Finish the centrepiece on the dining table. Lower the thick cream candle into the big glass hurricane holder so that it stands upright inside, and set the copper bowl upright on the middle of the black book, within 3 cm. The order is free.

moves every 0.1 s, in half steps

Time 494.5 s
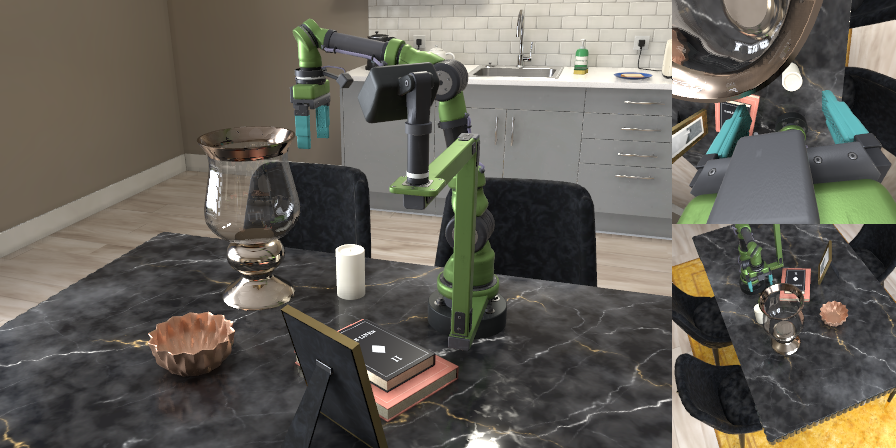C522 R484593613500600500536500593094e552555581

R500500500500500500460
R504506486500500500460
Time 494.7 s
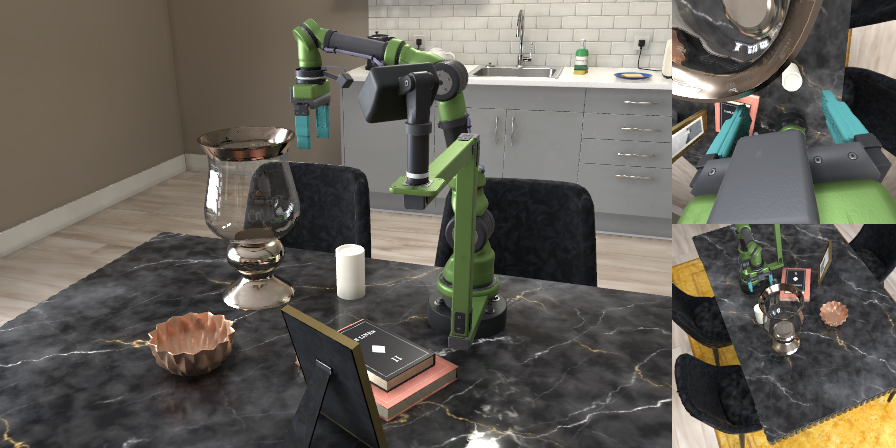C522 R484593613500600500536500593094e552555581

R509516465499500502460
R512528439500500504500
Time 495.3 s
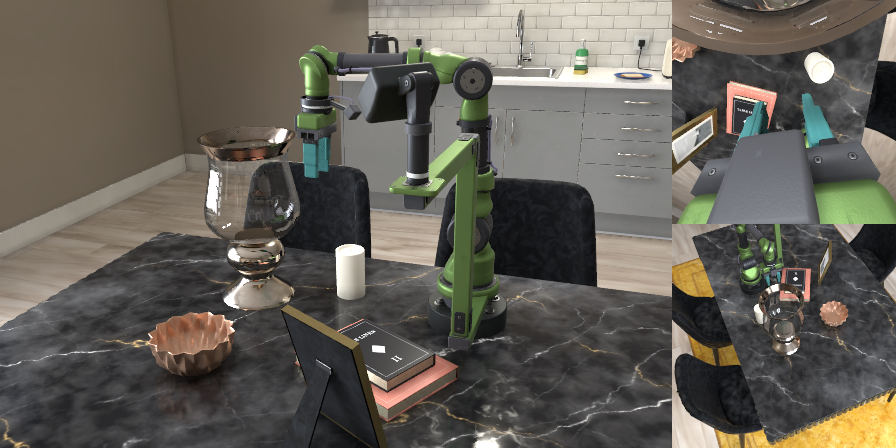C522 R485606588495600499539502592046e564554574

R468558418496508505500
R454562425497510503500
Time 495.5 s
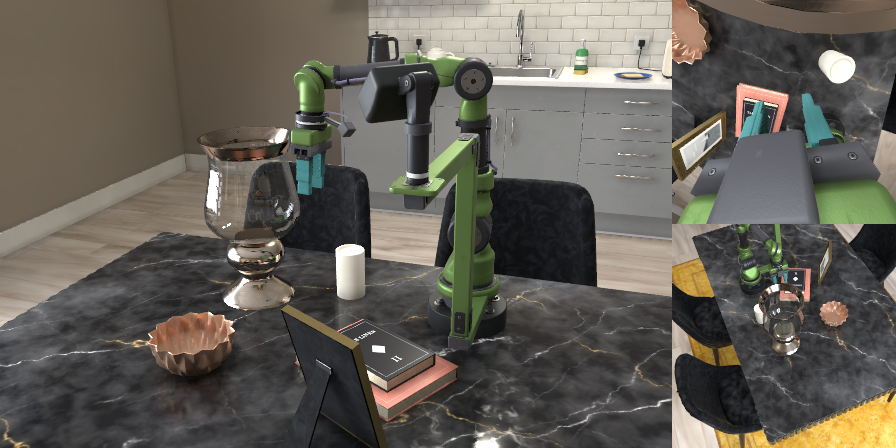C522 R481613580494600498542504591046e563554574

R444562434497510503500
R436564441495510502500
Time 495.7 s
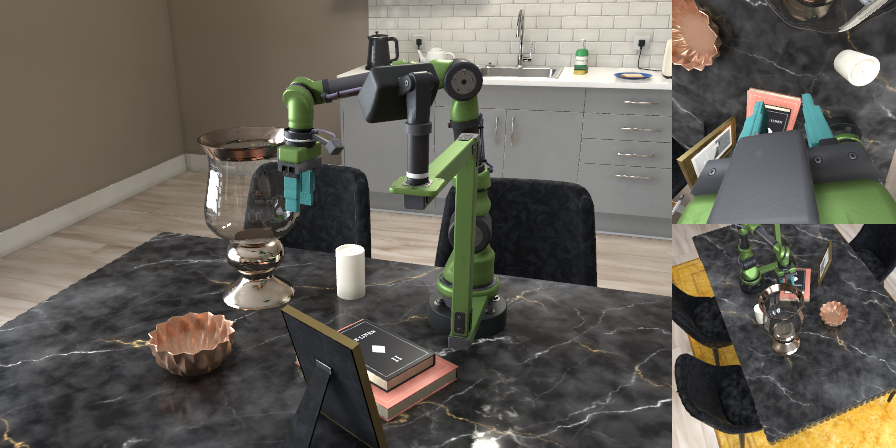C522 R475619573493600498545505589046e558554575

R429562447495510502500
R425562452495510502500
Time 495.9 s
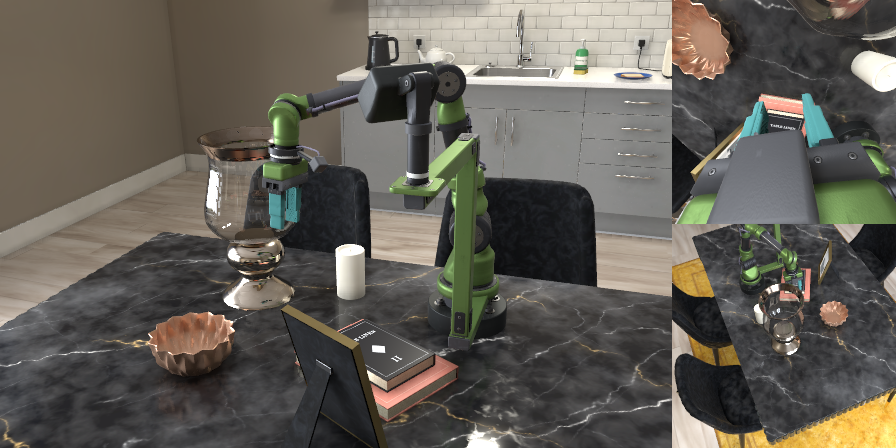C522 R467626567493600496548507587046e550556576

R424562455493510501500
R423564457493510501500
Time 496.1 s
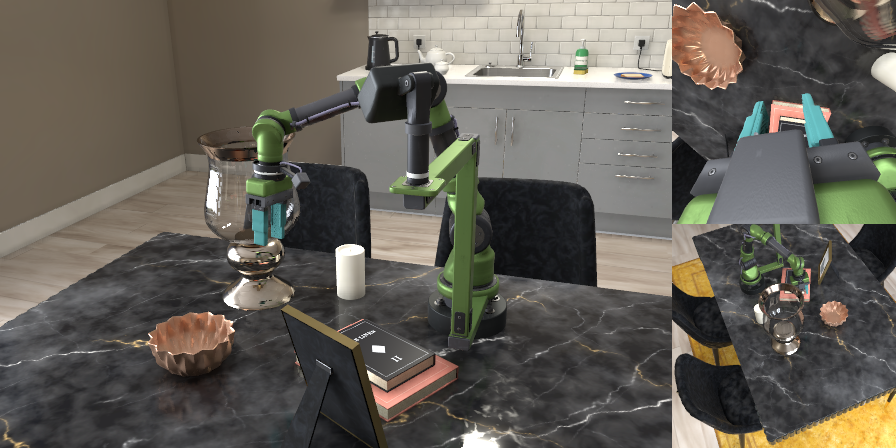C522 R459633562493600494552509585046e541558576

R422564459495510502500
R423566462496510500500
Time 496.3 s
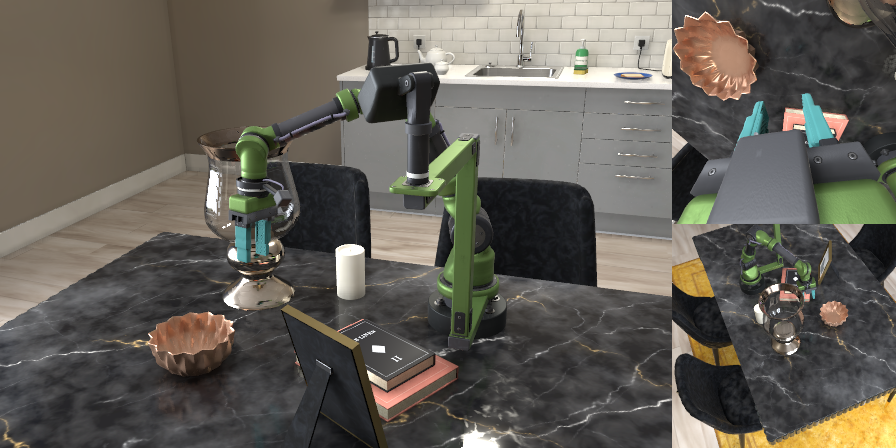C522 R451640558493599492555510583046e531562576

R424568464496510500500
R431574467496508500500
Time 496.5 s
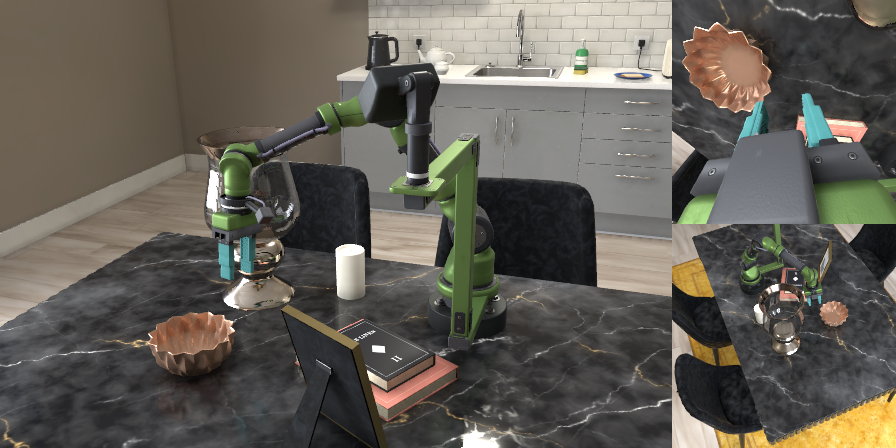C522 R443648553493599491558511581046e522567575

R440580471497506501500
R458576481497504501500
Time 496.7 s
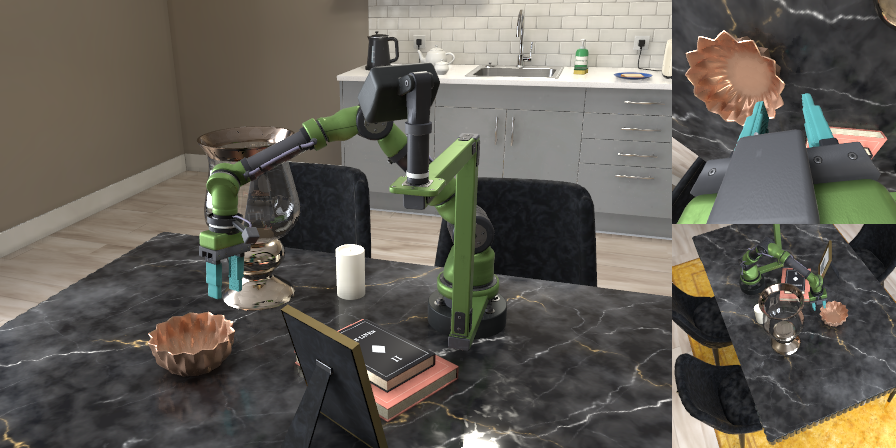C522 R438657550493599490560512579046e514573573

R477562492
R492540499
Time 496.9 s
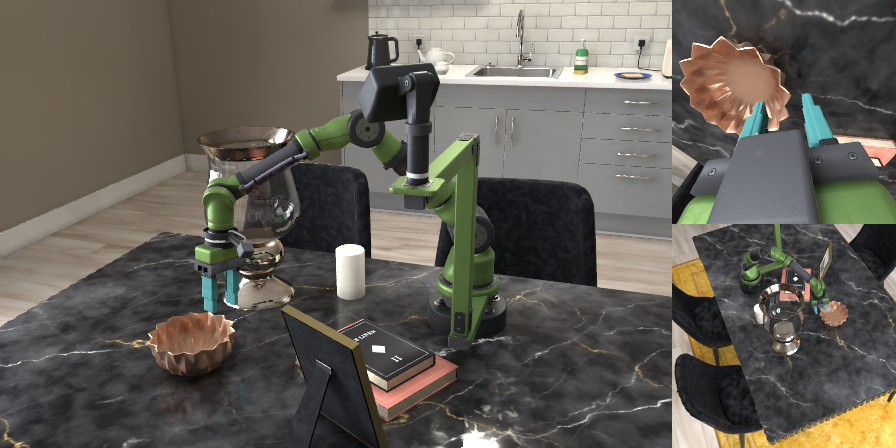C522 R436663550493599489560513579046e511577573

hold
R499504502
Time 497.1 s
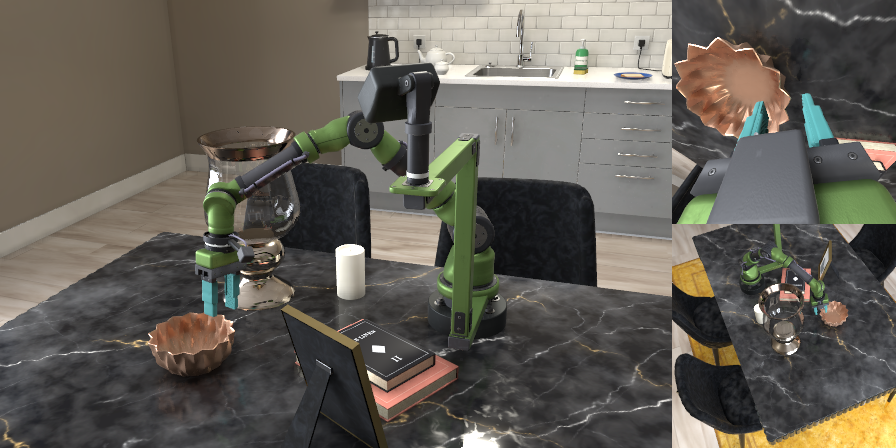C522 R436664550493599489560513579046e510577573

hold
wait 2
R497512501
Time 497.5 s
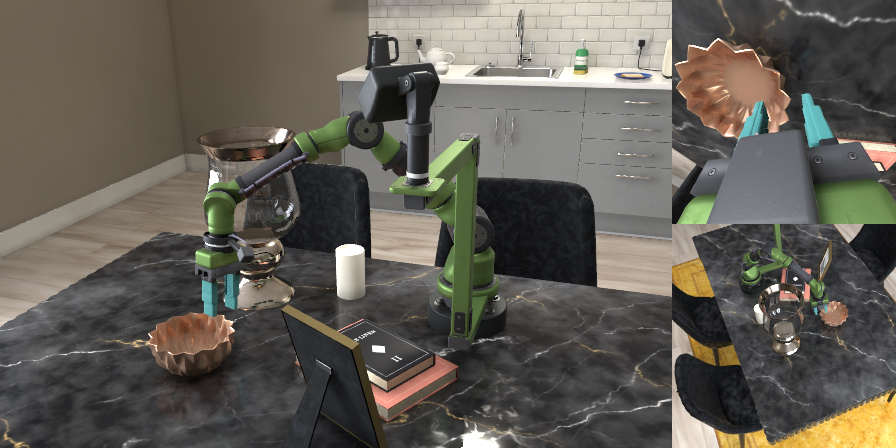C522 R436664550493599489560513579046e510577573

R497526501
R498532499
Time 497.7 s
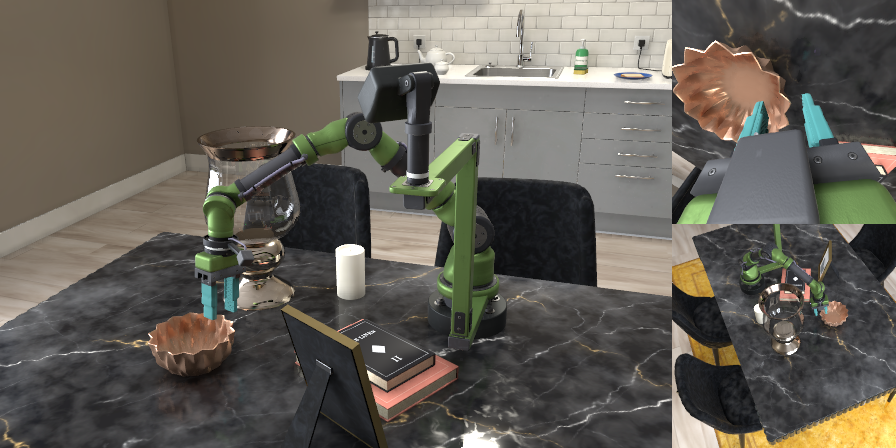C522 R435667550493599490560513579046e509578573

R497532497
R497532497
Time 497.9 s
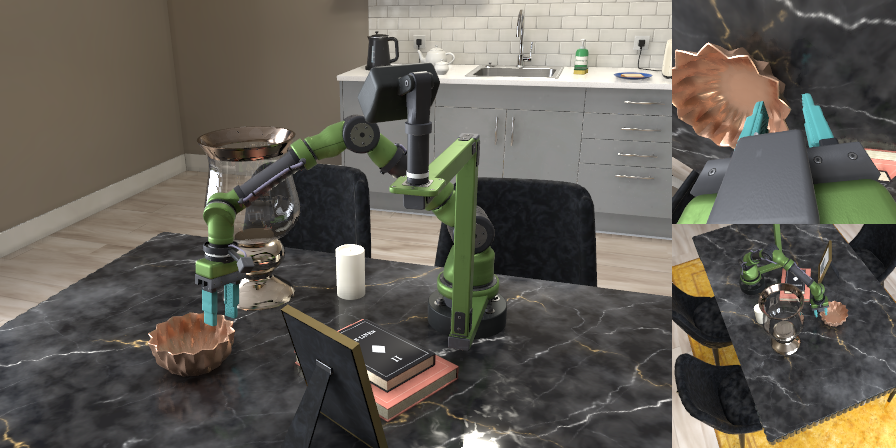C522 R435670550493599490560513579046e508580573

R497532497
R499528497
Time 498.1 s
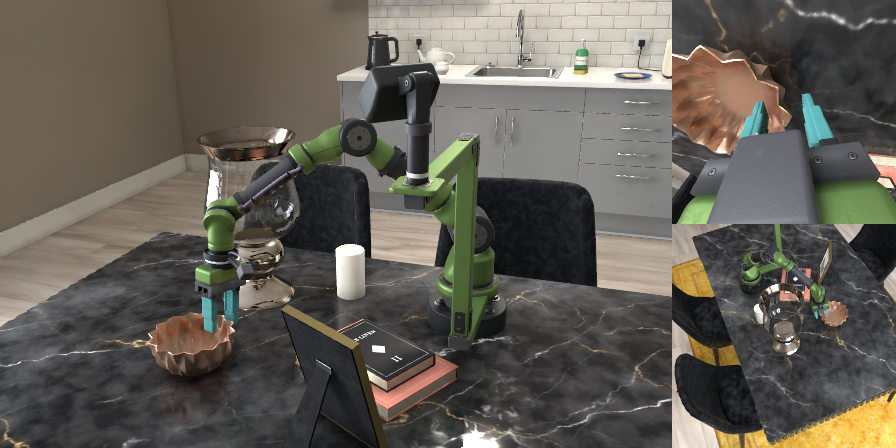C522 R435673549493599490560513579046e506581573

R499522497
hold
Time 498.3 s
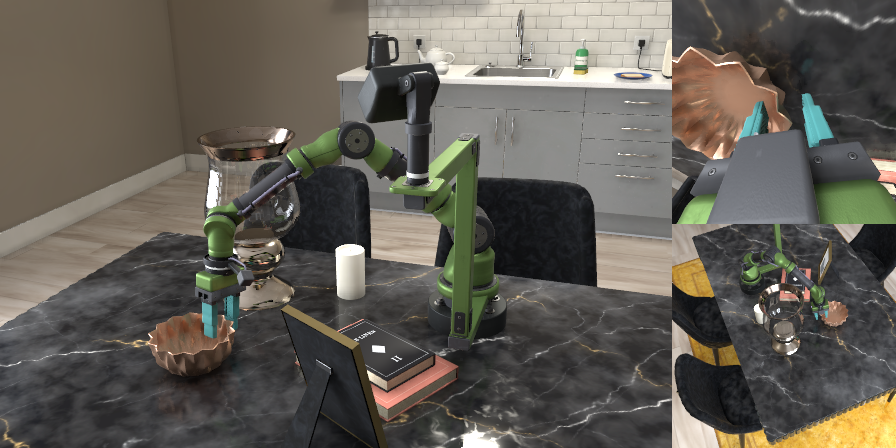C522 R435676549493599490560513579046e505582572

R500504500
hold
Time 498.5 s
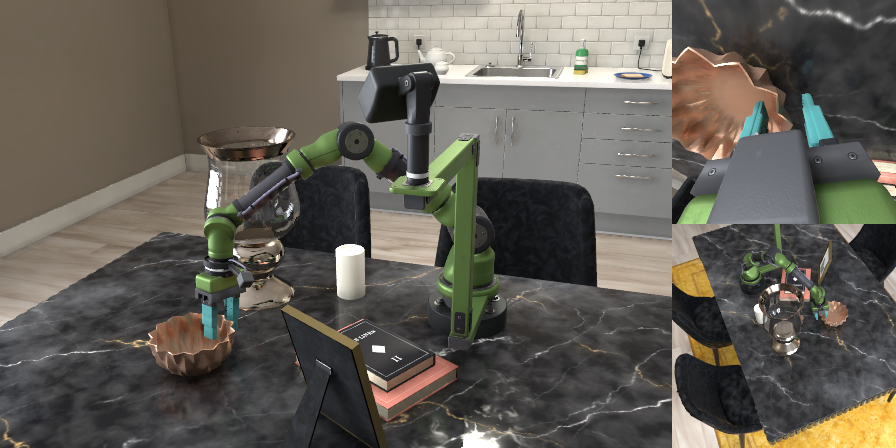C522 R435676549493599490560513579046e505582572

R500500500
R500500500500500500460
R500500500500500500460
R500500500500500500460
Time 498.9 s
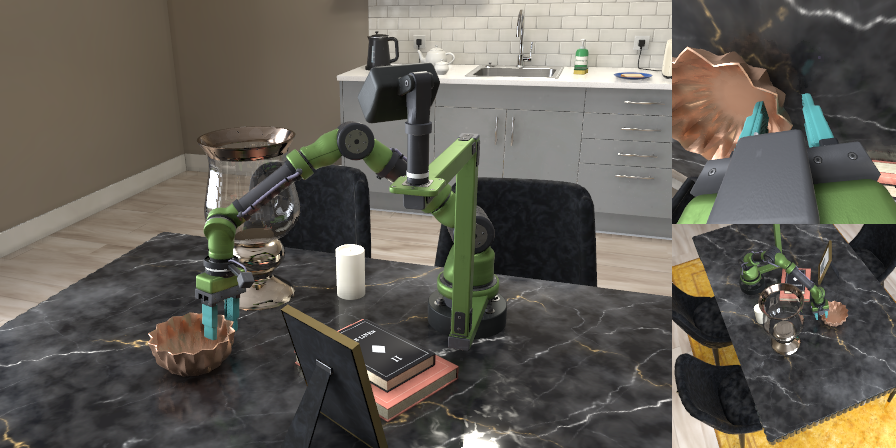C522 R435677549493599490560513579046e505582572

hold
R500500500500500500461
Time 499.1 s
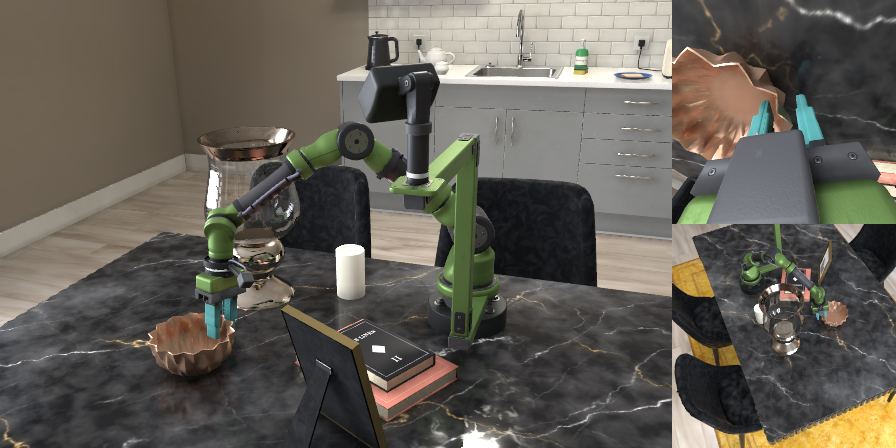C522 R435677549493599489560513579025e505582572

hold
hold
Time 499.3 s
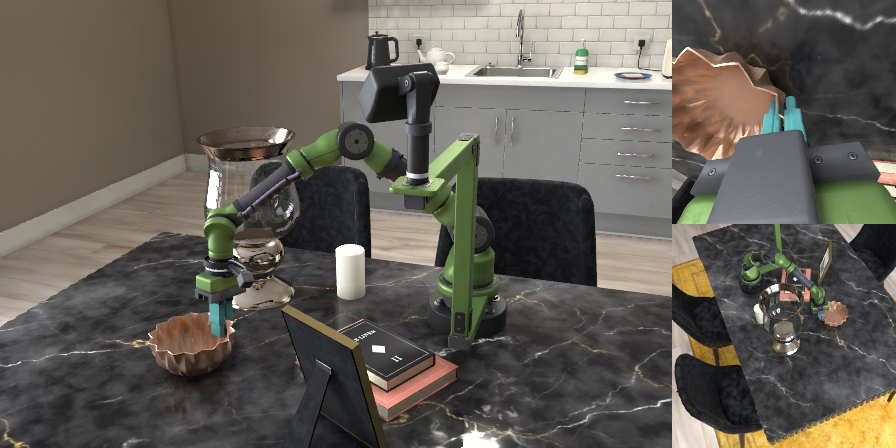C522 R435677549493599490560513579007e505582572

hold
R500496500
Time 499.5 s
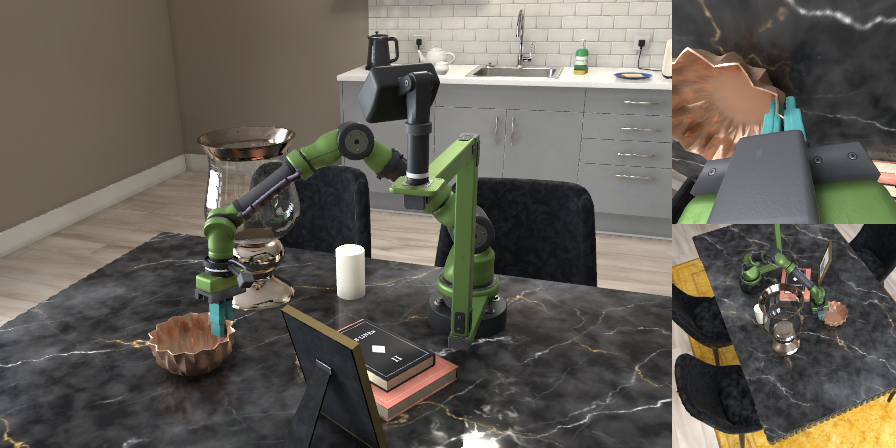C522 R435677549493599490560513579007e505582572

R501476503
R505452504
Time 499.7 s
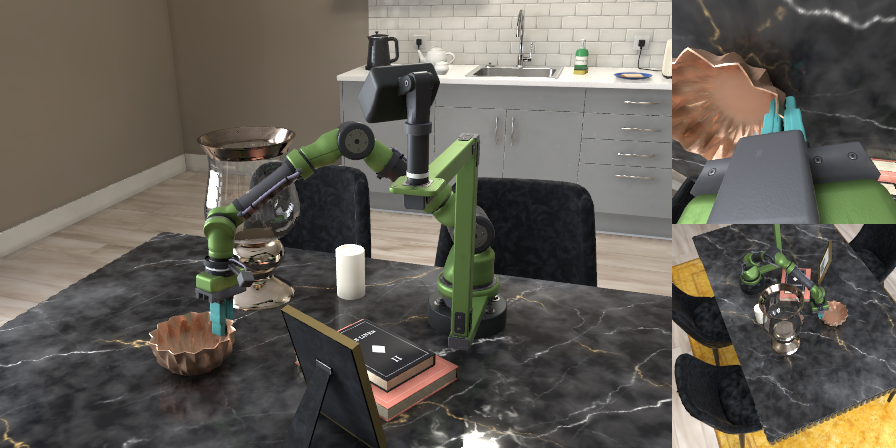C522 R435675549493599490560512579007e506582572

R518434504499494502500
R537428501499486502500
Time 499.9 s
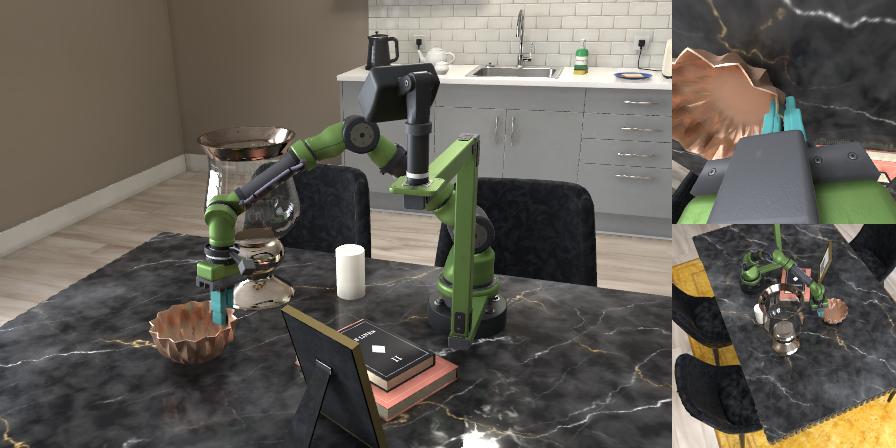C522 R437668550493599490558512580007e509578573

R561438496499476502500
R578452493500466500500
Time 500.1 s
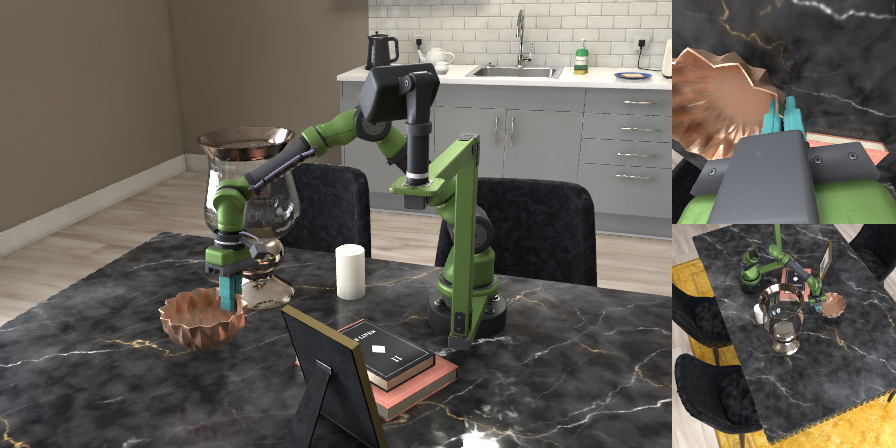C522 R443661549493599489551513585007e515572574

R585464490500462500500
R588470489498462499500
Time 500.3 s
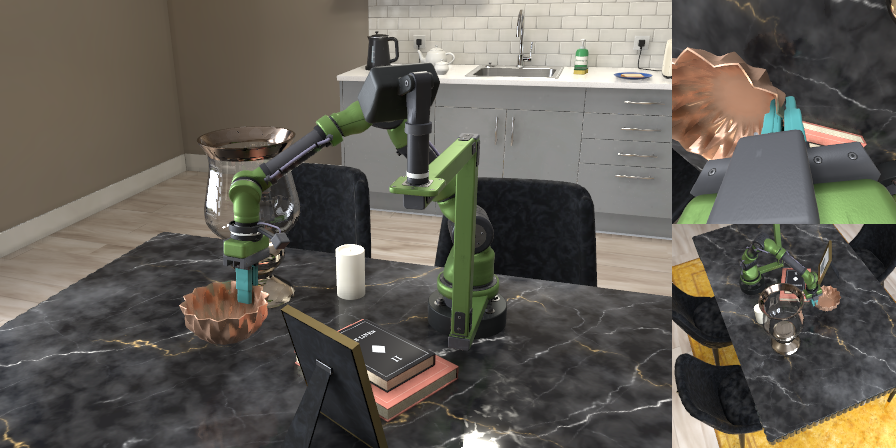C522 R452657548495599489538512592007e523567575

R589474491498462499500
R587476491498462499500
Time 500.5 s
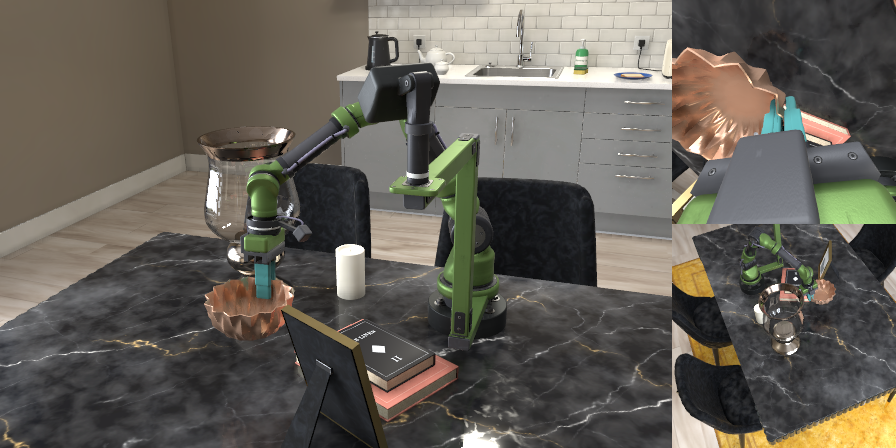C522 R462654547496599488525513596007e530562576

R588478489500462500500
R588480489500464500500
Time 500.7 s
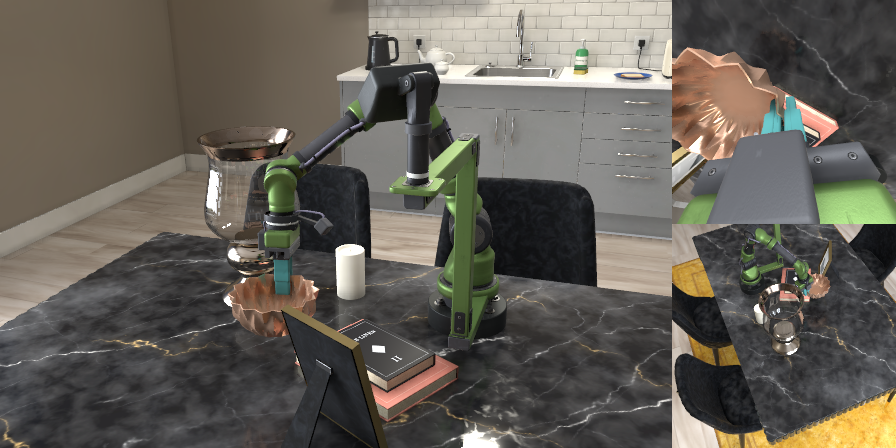C522 R469653547498599488514513598007e538559575

R588482489498462499500
R588482489499462497500
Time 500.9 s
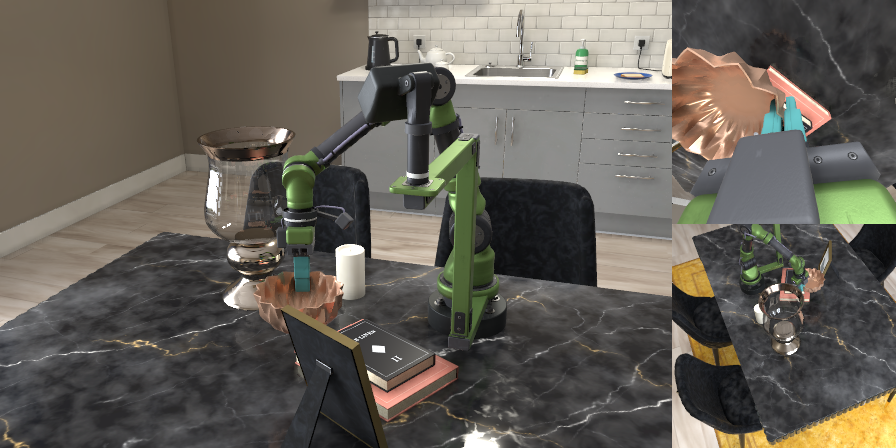C522 R481650545500599488497512599007e546556575

R588484489499462497500
R587488491498464499500
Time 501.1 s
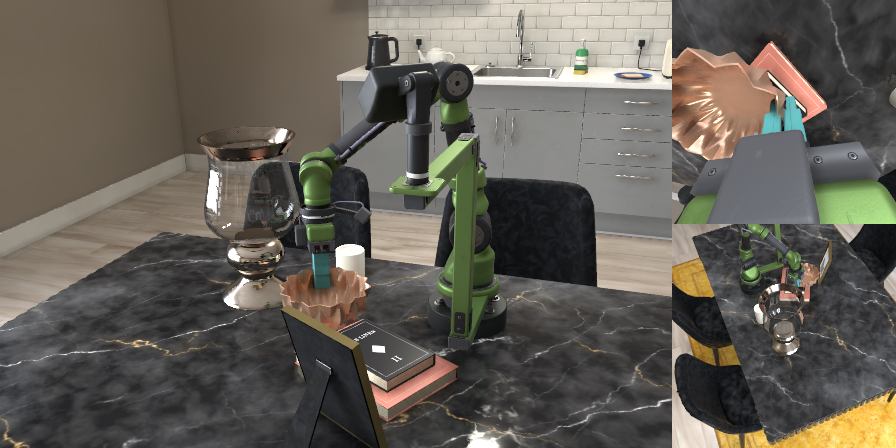C522 R490649544502599488483512598007e554555573

R581496490498466499500
R570504490498470499500
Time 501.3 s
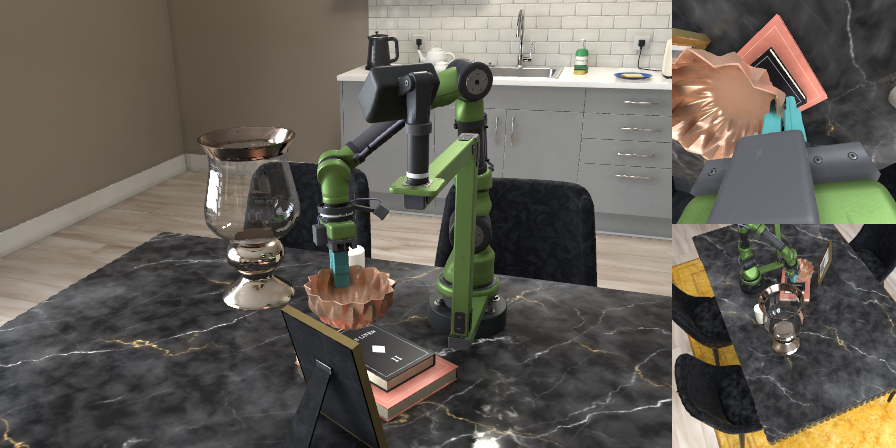C522 R499648543503599488470512595007e562554572

R548520491498478499500
R527530494498488499500
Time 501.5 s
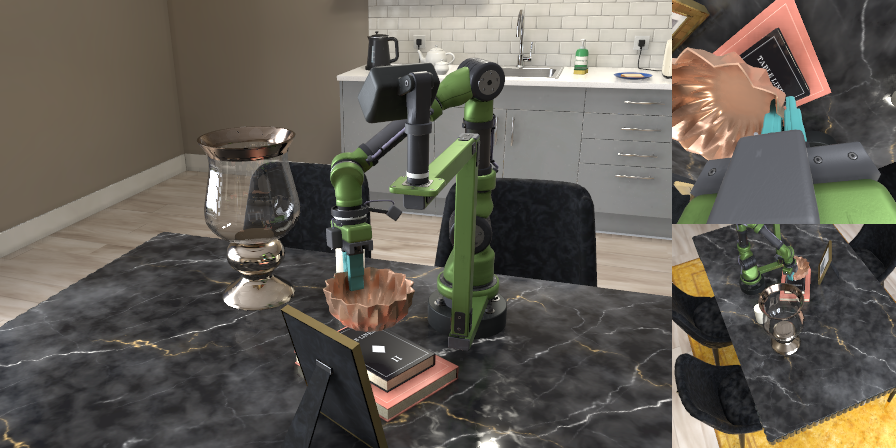C522 R505650542504599488462512592007e566554571

R512520497
R503506499
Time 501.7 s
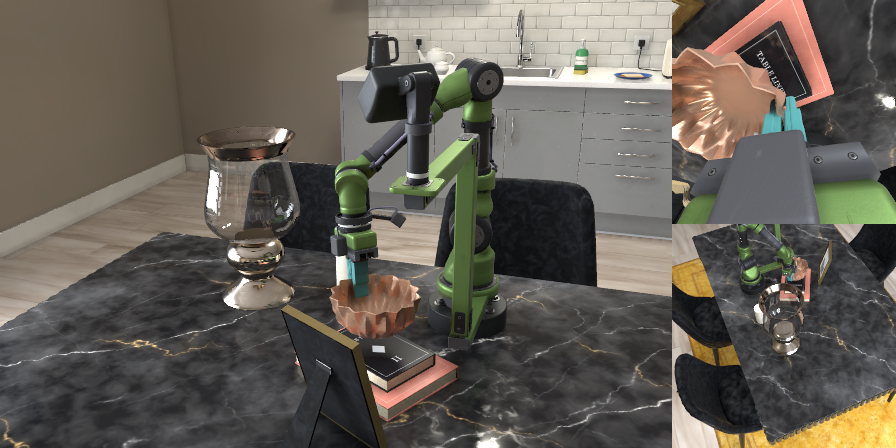C522 R506653542505599488460512591007e565554571

hold
hold
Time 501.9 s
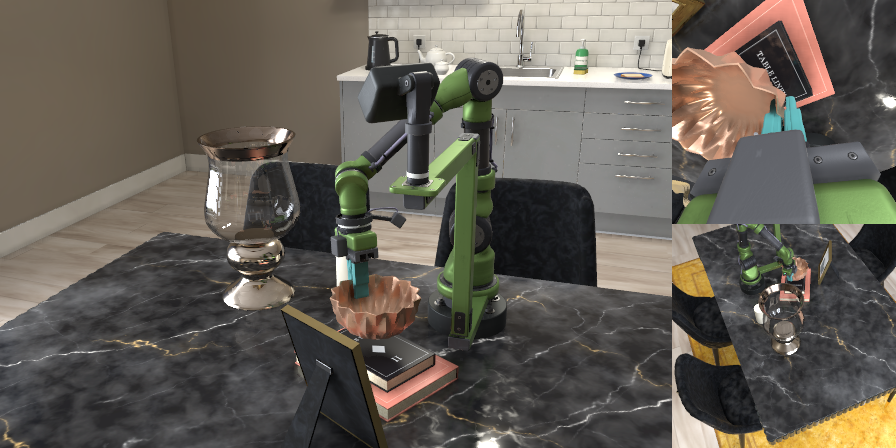C522 R506653542505599488460512591007e565554571

R500516500
R500532500
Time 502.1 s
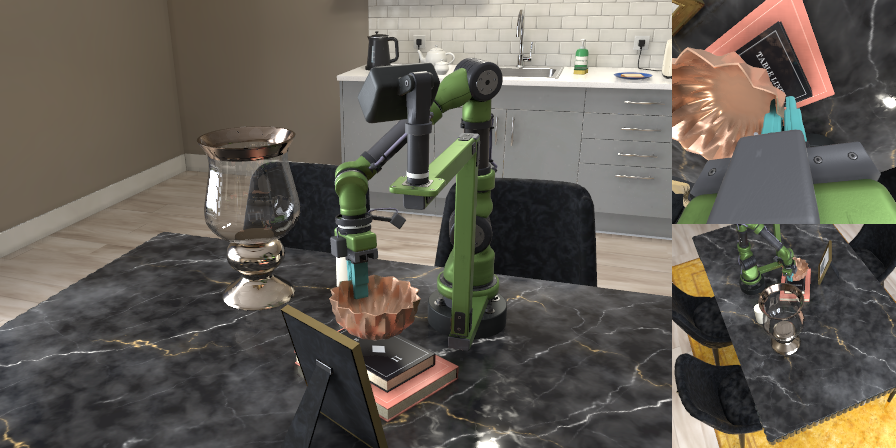C522 R506654542504599488460512591007e564554571

R501538498
R501536498
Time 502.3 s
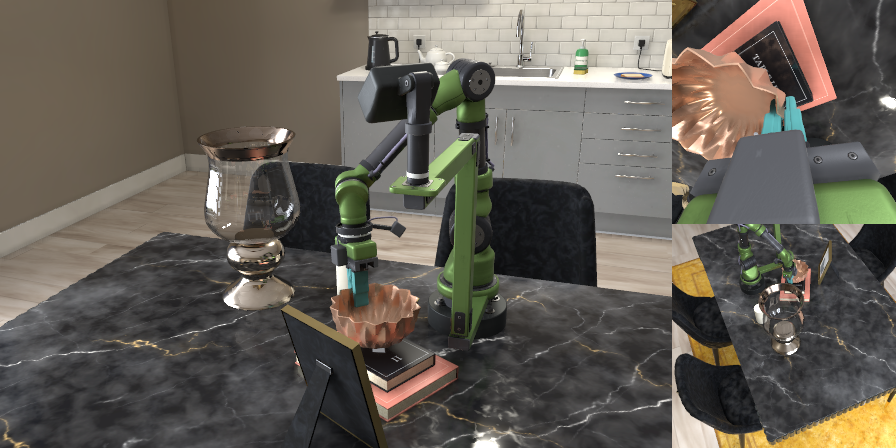C522 R506659542505599488460512591007e561554572

R500528500
R500516500
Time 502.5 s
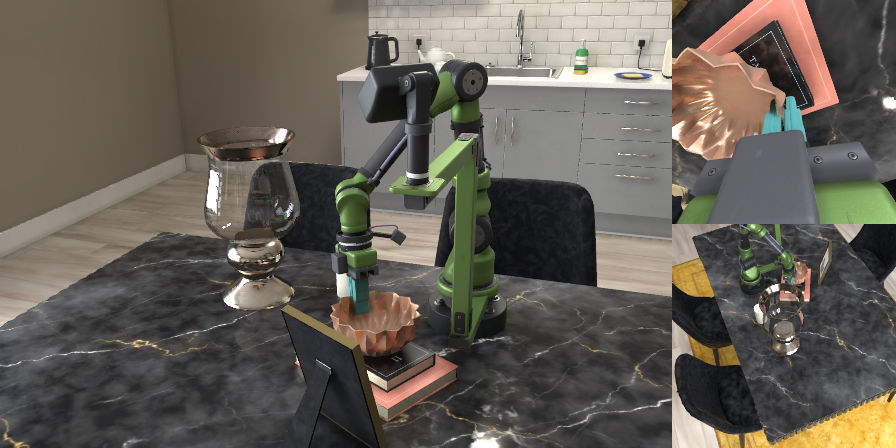C522 R506662542504599488460512591007e558554572

R501508498
hold
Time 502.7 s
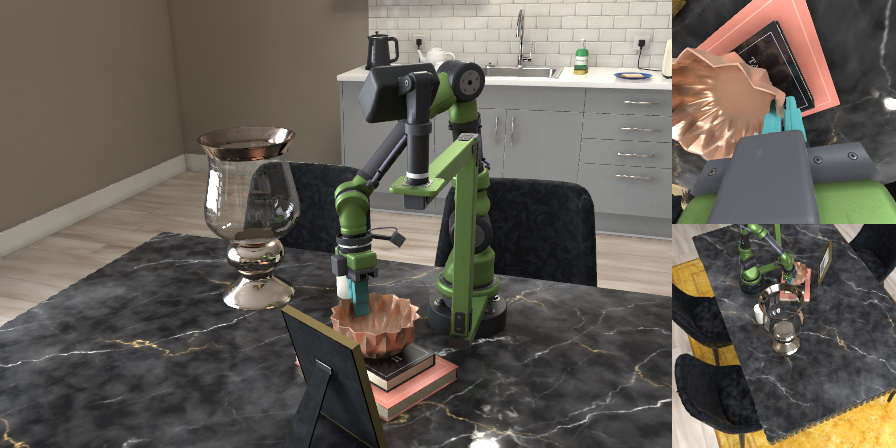C522 R506663542505599488460513591007e557554572

R500502500500500500500
hold
R500502500500500500540
R500502500500500500540
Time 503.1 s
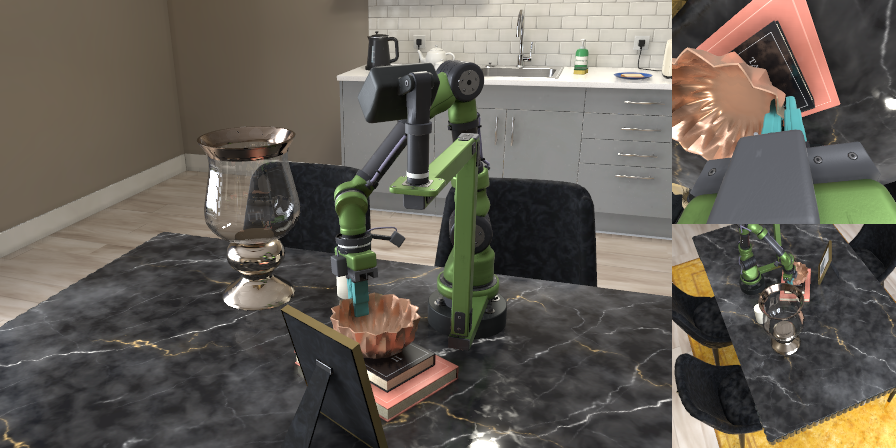C522 R506663542505599488460513591007e556555572

R500500500502500501540
R500500500502500501540
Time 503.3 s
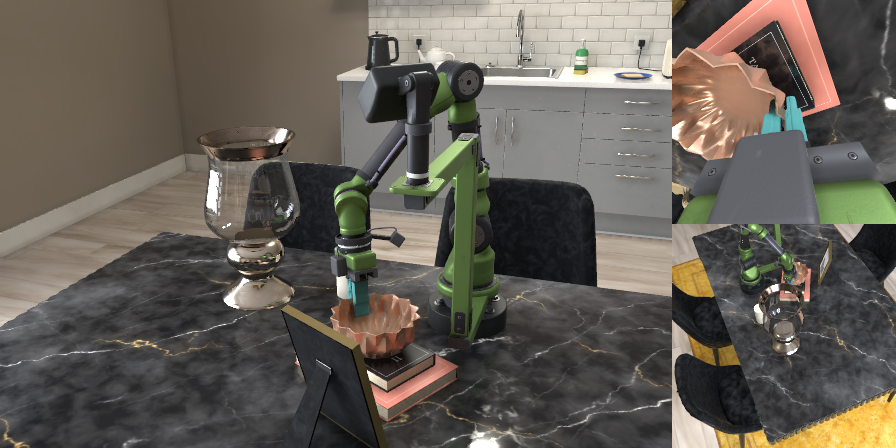C522 R506663542505599488460513591016e556555572

R500498500500500500540
R500498500500500500540
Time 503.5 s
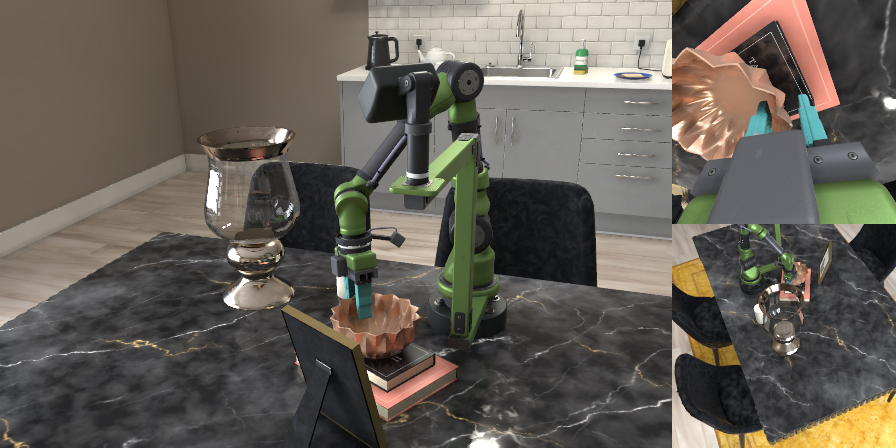C522 R506663542506599488460513591044e556555572

R499494502499500502540
R500478504500500500540
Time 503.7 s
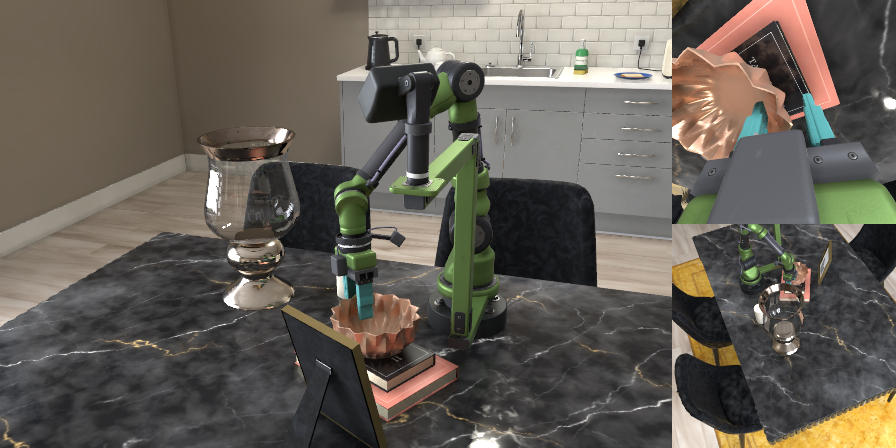C522 R506662542505599488460513591054e557554572

R499460508500500500540
R497444523502496501500
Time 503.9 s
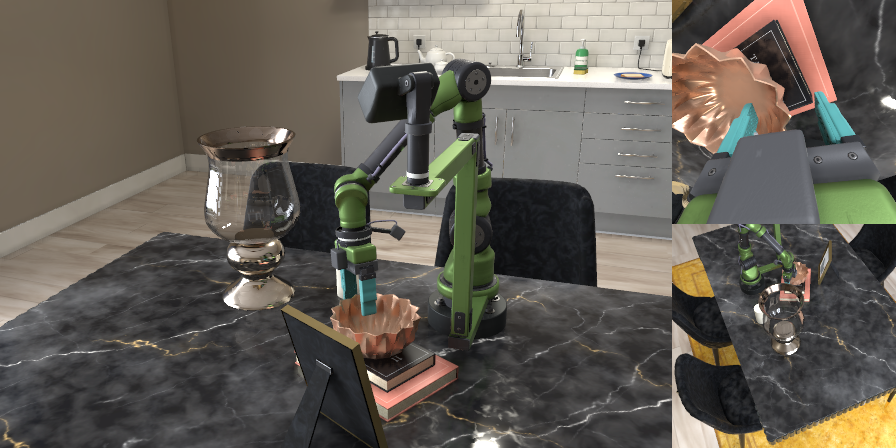C522 R506658543505599488460513591083e561554572

R497438540504494500500
R499446567509488500500
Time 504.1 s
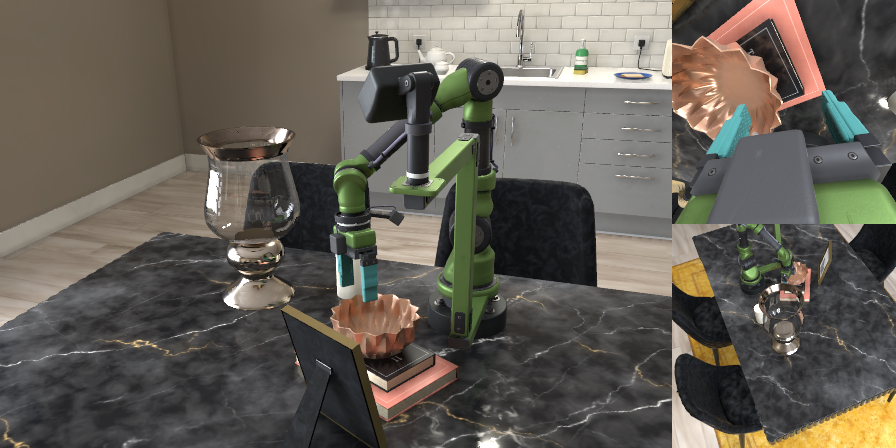C522 R506651547505599490458511590094e567554571

R500460590512482499500
R501472606512480497500
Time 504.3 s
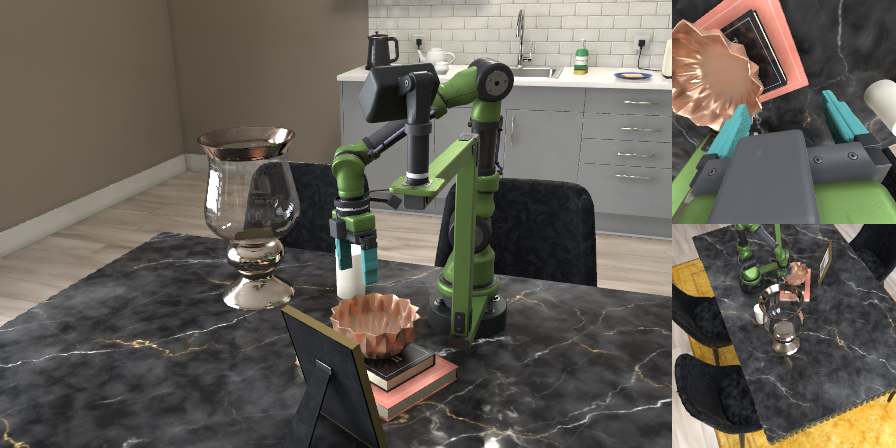C522 R506647556506600494452508588094e571554571

R501478612515480496500
R500484614515478496500
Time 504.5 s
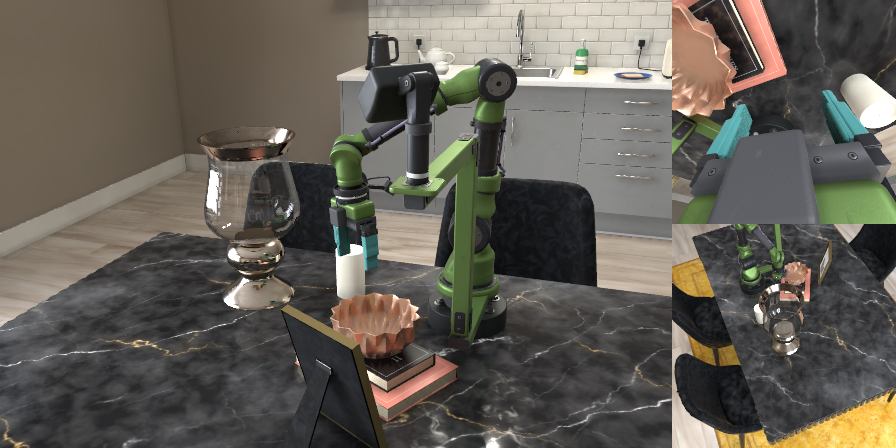C522 R506644568507600499446504584094e573554570

R500488614515478496500
R499490616516478494500
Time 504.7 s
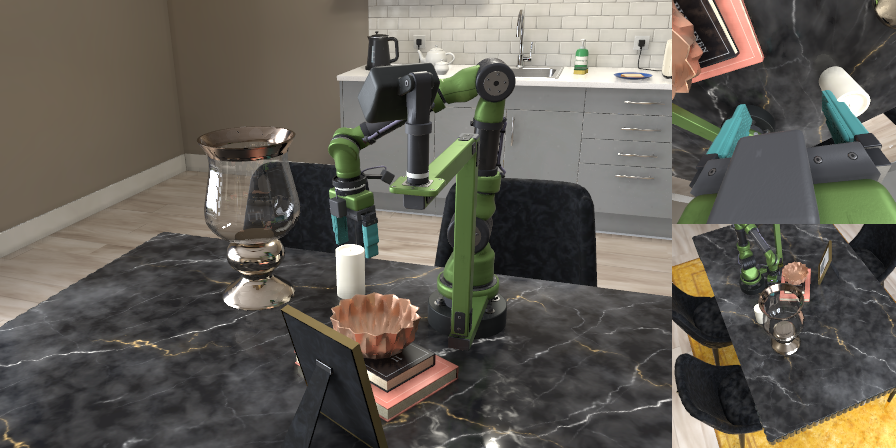C522 R506643580508600505439501580094e572554571

R497492615517478492500
R494500611513480490500
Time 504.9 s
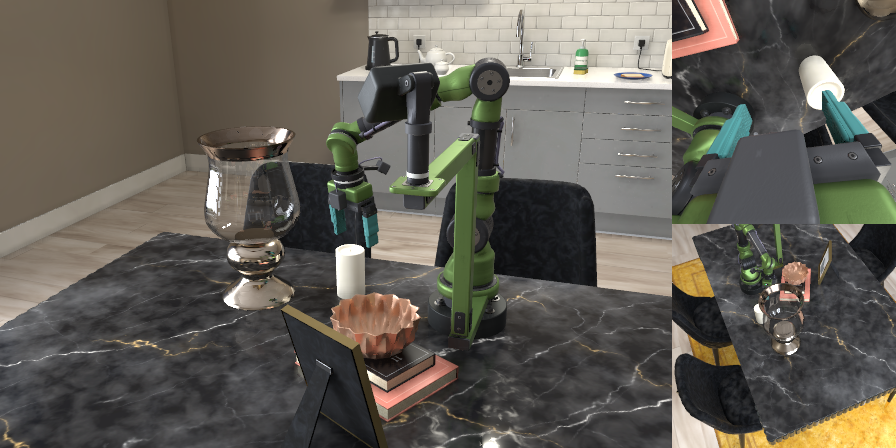C522 R506642592510599511433499574094e570554572

R491508605511480490500
R488524582509484489500
